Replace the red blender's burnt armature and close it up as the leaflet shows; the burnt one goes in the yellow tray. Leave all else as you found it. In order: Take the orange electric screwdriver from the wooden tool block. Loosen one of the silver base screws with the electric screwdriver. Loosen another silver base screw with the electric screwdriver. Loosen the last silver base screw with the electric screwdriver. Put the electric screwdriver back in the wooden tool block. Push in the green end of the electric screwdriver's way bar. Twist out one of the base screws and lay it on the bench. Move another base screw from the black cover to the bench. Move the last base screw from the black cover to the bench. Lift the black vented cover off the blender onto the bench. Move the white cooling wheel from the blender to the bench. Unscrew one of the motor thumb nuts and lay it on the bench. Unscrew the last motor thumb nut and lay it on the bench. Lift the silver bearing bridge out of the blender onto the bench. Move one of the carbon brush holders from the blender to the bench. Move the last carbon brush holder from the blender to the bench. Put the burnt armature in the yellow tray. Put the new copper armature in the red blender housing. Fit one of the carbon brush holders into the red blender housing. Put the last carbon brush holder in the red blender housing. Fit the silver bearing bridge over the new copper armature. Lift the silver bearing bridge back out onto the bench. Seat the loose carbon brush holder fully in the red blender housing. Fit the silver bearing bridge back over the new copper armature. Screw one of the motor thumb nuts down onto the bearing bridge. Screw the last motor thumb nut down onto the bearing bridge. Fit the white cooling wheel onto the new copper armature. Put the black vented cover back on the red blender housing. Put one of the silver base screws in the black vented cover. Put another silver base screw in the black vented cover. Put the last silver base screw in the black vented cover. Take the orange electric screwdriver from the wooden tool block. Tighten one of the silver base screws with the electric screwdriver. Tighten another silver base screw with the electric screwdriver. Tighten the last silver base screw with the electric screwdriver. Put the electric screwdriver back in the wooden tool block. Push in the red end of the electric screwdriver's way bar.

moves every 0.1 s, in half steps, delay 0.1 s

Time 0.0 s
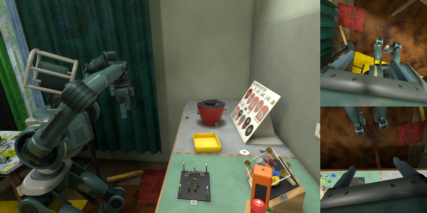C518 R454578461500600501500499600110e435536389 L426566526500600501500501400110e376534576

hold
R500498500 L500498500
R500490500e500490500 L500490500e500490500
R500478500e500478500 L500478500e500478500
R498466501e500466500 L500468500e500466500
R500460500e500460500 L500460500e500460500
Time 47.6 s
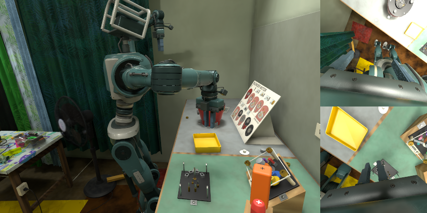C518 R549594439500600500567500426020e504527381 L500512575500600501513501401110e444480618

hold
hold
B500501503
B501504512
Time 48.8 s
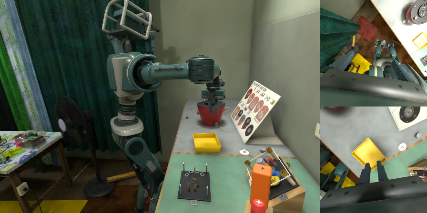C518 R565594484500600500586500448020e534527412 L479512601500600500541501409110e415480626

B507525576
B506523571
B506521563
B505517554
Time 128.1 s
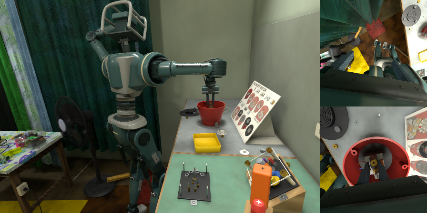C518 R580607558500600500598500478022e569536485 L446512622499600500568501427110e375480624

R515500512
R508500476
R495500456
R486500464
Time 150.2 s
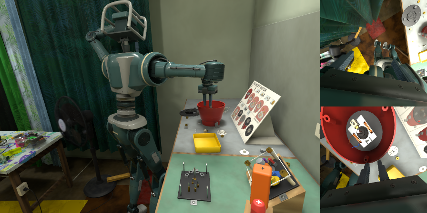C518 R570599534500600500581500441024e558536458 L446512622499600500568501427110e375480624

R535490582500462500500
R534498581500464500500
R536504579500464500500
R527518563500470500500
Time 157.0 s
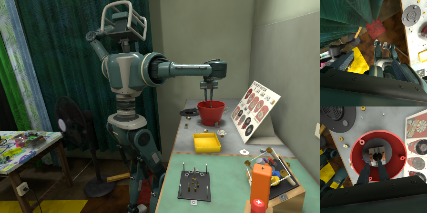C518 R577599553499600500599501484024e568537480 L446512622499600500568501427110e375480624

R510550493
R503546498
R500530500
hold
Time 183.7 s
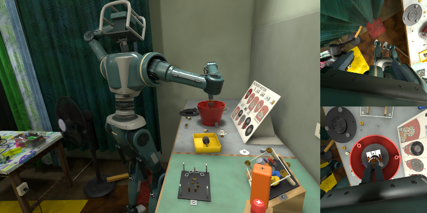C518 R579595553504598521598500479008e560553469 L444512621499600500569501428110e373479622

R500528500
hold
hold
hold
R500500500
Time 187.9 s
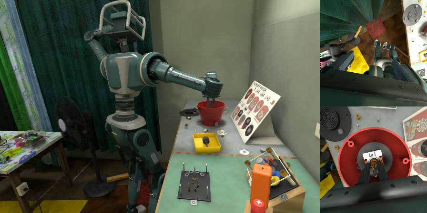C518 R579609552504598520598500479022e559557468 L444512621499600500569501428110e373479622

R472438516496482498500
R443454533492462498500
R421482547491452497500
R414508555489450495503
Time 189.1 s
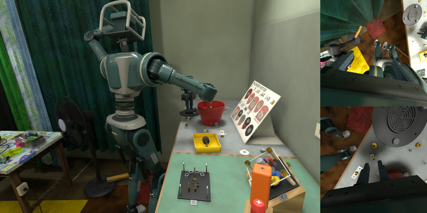C518 R545622573500600503578498563025e560571498 L444512621499600500569501428110e373479622

R497540499497482499500
hold
hold
hold
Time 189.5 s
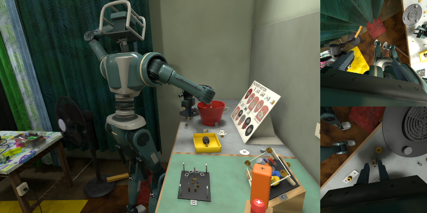C518 R544632574500600500567500574025e558574500 L444512621499600500569501428110e373479622

R500514500500506500500
R500528500500510500500
R500530500500508500500
R501522502
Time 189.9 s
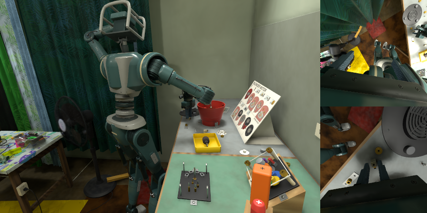C518 R544635574500600500571500571025e558575500 L444512621499600500569501428110e373480622

hold
hold
R500500500
R500500500500500500486
hold
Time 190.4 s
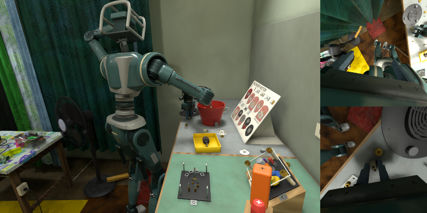C518 R544638574500600500571500570025e557576500 L444512621499600500569501428110e373479622

hold
hold
hold
hold
R500474500500508500500
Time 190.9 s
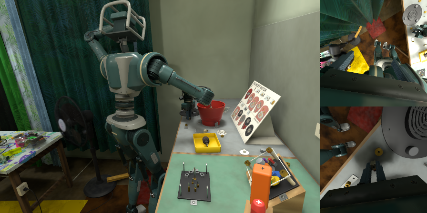C518 R544638574500600500571500570014e557576500 L444512621499600500569501428110e373479622

R502444499500518500500
R506422498500528500500
R509416496500534500500
R516410492500538500500
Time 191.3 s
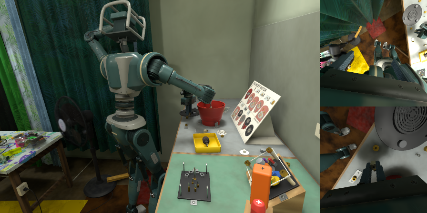C518 R545626574500600500581499559014e559573500 L444512621499600500569501428110e373479622

R524412489498538501500
R536418486498540501500
R546424482500540500500e519458485
R557438477500538500500e520450475
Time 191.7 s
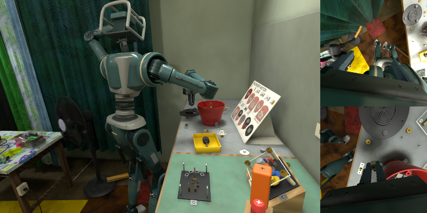C518 R551608571500600500594500534014e562567499 L444512621499600500569501428110e373479622

R569448471500538500500
R577466468500538500500
R582480468500538500500
R586492467500540500500
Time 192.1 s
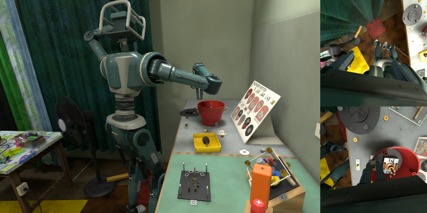C518 R565598565500600500600500506014e565558492 L444512621499600500569501428110e372479622

R581504470500538500500
R559524478499530498500
R534538487499520498500
R513530494499510498500
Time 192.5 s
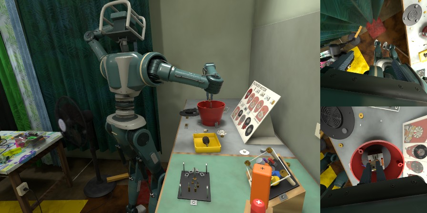C518 R580600559500600500598500482014e565556487 L444512621499600500569501428110e372479622

R503512498500504500500
hold
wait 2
R498504501
R498508501
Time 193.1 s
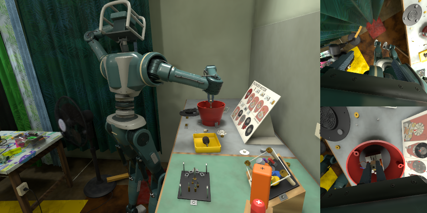C518 R581603559500600500598500479014e564557486 L444512621499600500569501428110e372479622

R500512500
R500512500
R500500500
hold
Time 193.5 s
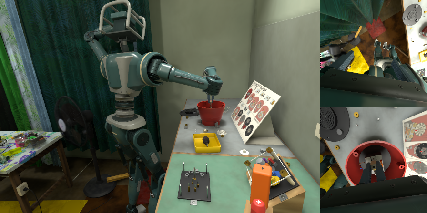C518 R581605559500600500598500479014e564558486 L444512621499600500569501428110e372479622

hold
hold
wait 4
R501502502
R501504502
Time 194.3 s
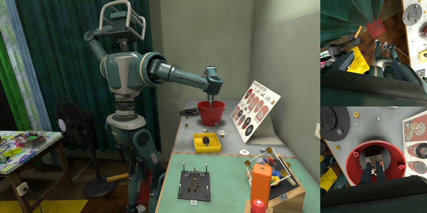C518 R581604559500600500598500479014e564558486 L444512621499600500569501428110e372479622

R498504501
R497504499
R499504498
R501504497
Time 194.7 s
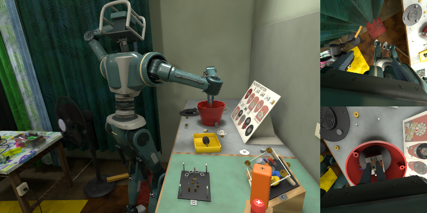C518 R581605559500600500598500479014e564558486 L444512621499600500569501428110e372479622

hold
R502504499
R503504501
R501504502
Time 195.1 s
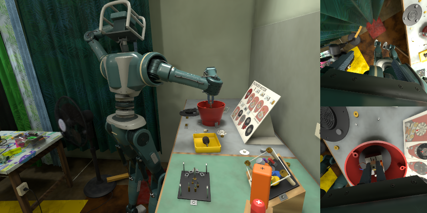C518 R581606559500600500598500479014e564558486 L444512621499600500569501428110e372479622

R499502503
R498502501
R497502499
R497504499
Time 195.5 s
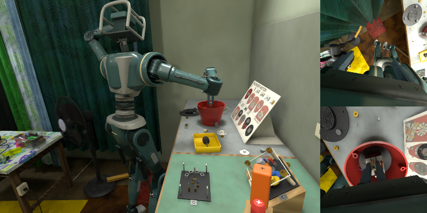C518 R581606559500600500598500479014e564559486 L444512621499600500569501428110e372479622

R500504500
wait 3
R500506500
R500510500
R500514500
R500520500
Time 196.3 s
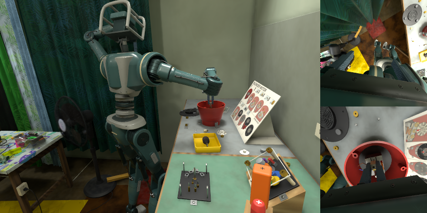C518 R581606559501600500598499479014e564559486 L443512621500600500569501428110e372479622

R500500500
hold
hold
hold
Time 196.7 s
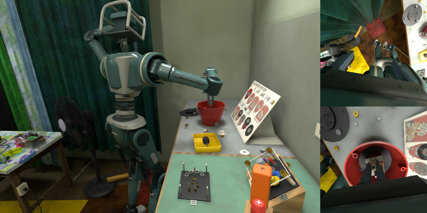C518 R581606559500600500598500479014e564559486 L444512621499600500569501428110e373479622

hold
hold
R500502500
hold
R500504500
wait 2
R499504498
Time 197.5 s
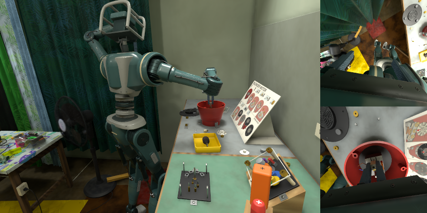C518 R581607559501600500598500479014e564559486 L444512621499600500569501428110e372479622

hold
R501504497
hold
R502504499
R503502501
R501500502
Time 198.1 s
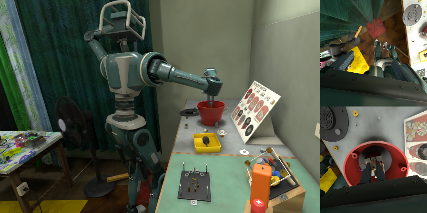C518 R581607559500600500598500479014e564559486 L444512621499600500569501428110e372479622

R499502503
R497502502
R497504499
hold
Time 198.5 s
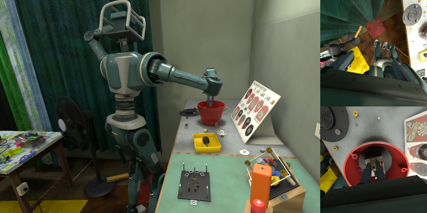C518 R581608559501600500598499479014e564559486 L444512621499600500569501428110e372479622

R499504498
R500502500
hold
hold
R500502500
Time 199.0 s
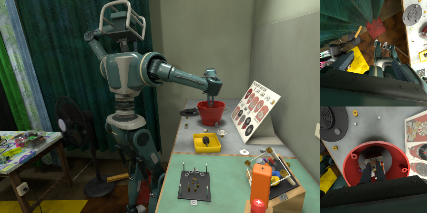C518 R581608559500600500598500479014e564559486 L444512621499600500569501428110e372479622

R500506500
R500510500
R500512500
R500512500
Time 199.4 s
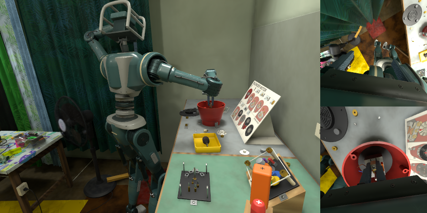C518 R581609559500600500598500479014e564560486 L444512621499600500569501428110e372479622

R500512500
R500512500
R500512500
R500512500
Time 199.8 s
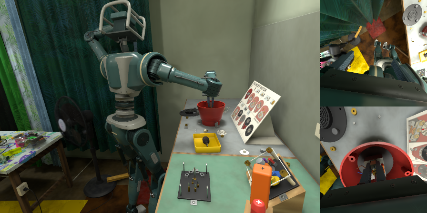C518 R581612559500600500598500479014e563560486 L444512621499600500569501428110e372479622

R500514500
R500500500
hold
hold
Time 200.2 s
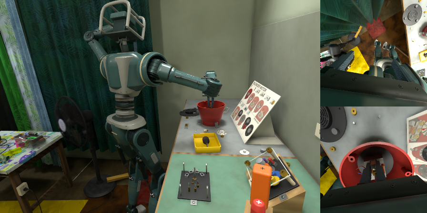C518 R581612559500600500598500479014e563561486 L444512621499600500569501428110e372479622

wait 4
R500502500
R501502502
R501504502
R498504501
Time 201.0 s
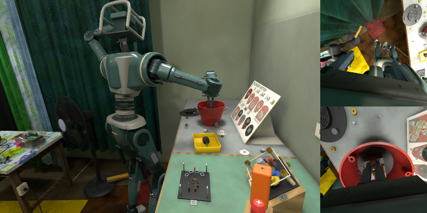C518 R581612559500600500598500479014e563561486 L444512621499600500569501428110e372479622

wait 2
R498504497
R498502497
R499502496
R501504497
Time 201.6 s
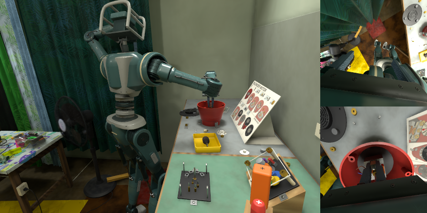C518 R581612559500600500598500479014e563561486 L444512621499600500569501428110e372479622

R502504499
hold
R503502501
R504502502
R502502503
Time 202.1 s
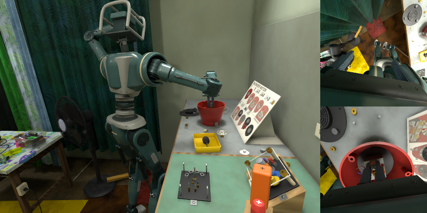C518 R581612559500600500598500479014e563561486 L444512621499600500569501428110e372479622

R498500501
R497502502
R496502501
R497504499
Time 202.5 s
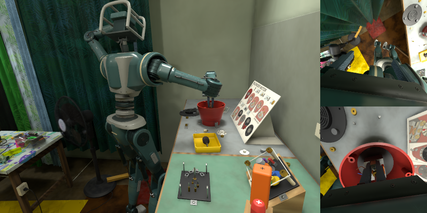C518 R581613559500600500598500479014e563561486 L444512621499600500569501428110e372479622

R499504498
hold
hold
R499500498500500500510
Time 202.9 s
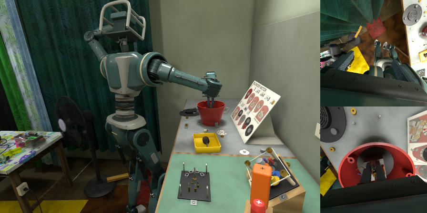C518 R581613559501600500598499479014e563561486 L444512621499600500569501428110e372479622

hold
hold
hold
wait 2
R500472500
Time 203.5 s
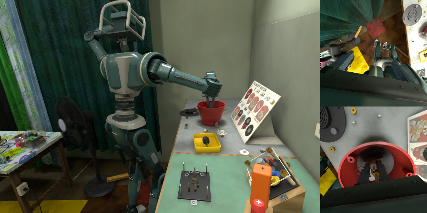C518 R581613559501600500598499479024e563561486 L444512621499600500569501428110e372479622

R501444497500502500500
R494430480500516500500
R482438459500530500500
R474458438500536500500
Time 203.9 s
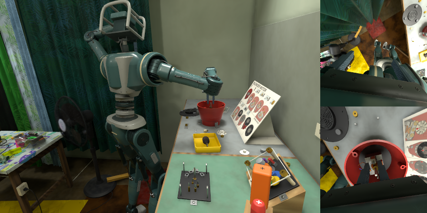C518 R580604557500600500597500475024e564558485 L444512621499600500569501428110e372479622

R468480423501538502500
R465496418499538503500
R464506416498538501500
R464516421498536501500
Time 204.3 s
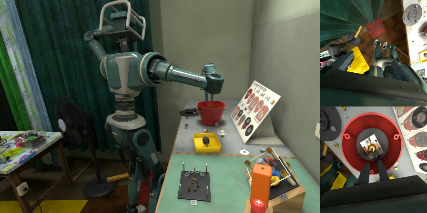C518 R574598543500600500586500450024e561552469 L444512621499600500569501428110e372479622

R465524422501536502500
R468538426501538502500
R471552435500538500500
R477566448498538501500
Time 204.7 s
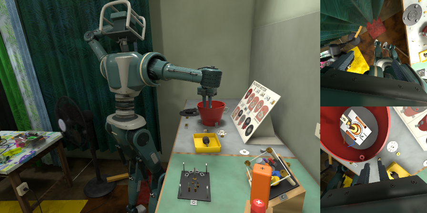C518 R566603526500600500570500428024e553540453 L444512621499600500569501428110e372479622

R481576457499538503500
R487582470501538502500
R491584479500536500500
R495578489500532500500
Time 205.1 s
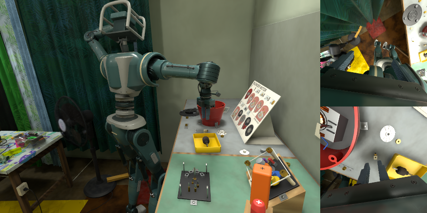C518 R562619517500600500547500412024e549536448 L444512621499600500569501428110e372479622

R497564495500526500500
R499536498500516500500
hold
R503500501
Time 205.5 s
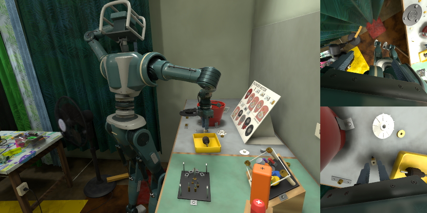C518 R561632515499600500530500405024e550542450 L444512621499600500569501428110e372479622

hold
R500502500
R500514500
R498528501
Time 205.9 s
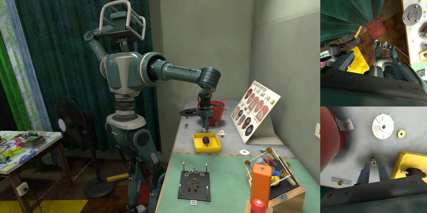C518 R562633515500600500529500404024e550542450 L444512621499600500569501428110e372479622

R498530501
R499522498
R500512500
R500504500
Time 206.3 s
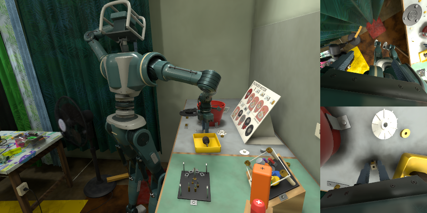C518 R562638515500600500529500404024e551545451 L444512621499600500569501428110e372479622

hold
R500500500500498500487
hold
hold
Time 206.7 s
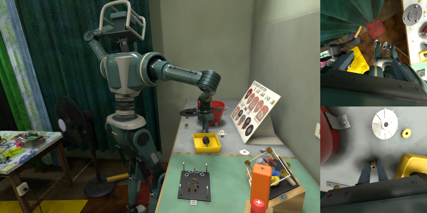C518 R561638515499600500530500405015e551545451 L444512621499600500569501428110e372479622

hold
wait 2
R500474500500492500500
R501448502500482500500
R503420505502470499500
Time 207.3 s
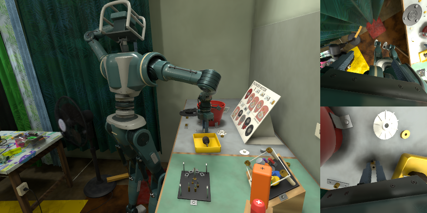C518 R562634515500600500534500406014e551544451 L444512621499600500569501428110e372479622

R504404507500458500500
R509398513499452498500
R514400524500448500500
R522406541500448500500
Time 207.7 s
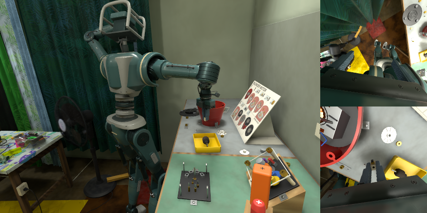C518 R563615518501600500560500420014e549536448 L444512621499600500569501428110e372479622

R529418555498448501500
R539438570498450501500
R545458583500450500500e545564576
R547482589502452499500
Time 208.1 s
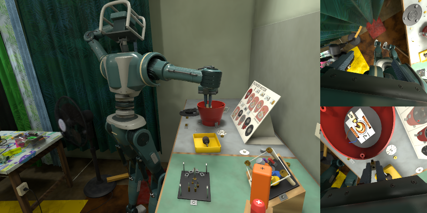C518 R570599530499600500585501448014e554542454 L444512621499600500569501428110e372479622

R545500586501452497500
R530524557499464498500
R517536529500476500500
R507528510502488499500
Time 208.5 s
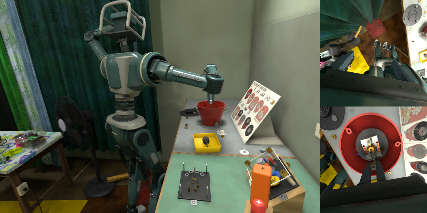C518 R578600545500600500597500476014e561553471 L444512621499600500569501428110e372479622

R501512502
hold
hold
hold
R500504500
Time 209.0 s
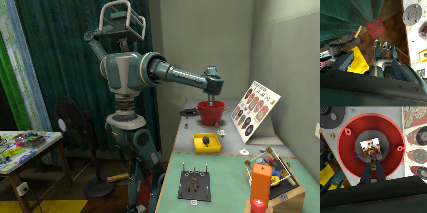C518 R578603545500600500598500479014e561554472 L444512621499600500569501428110e372479622

R502508499
R502512499
R499512498
R500512500
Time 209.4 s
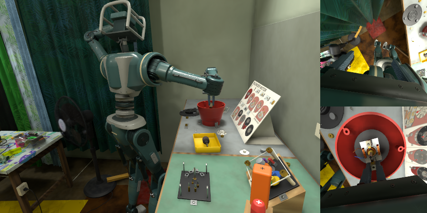C518 R578605545500600501598500479014e561555472 L444512621499600500569501428110e372479622

R500498500
hold
hold
hold
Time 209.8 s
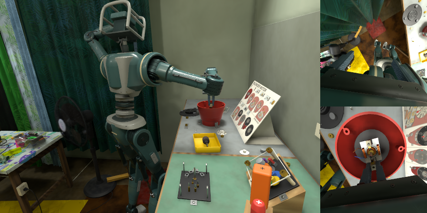C518 R578605545500600500598500479014e561555472 L444512621499600500569501428110e372479622

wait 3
R500502500
hold
R500504500
R498504501
R499504498
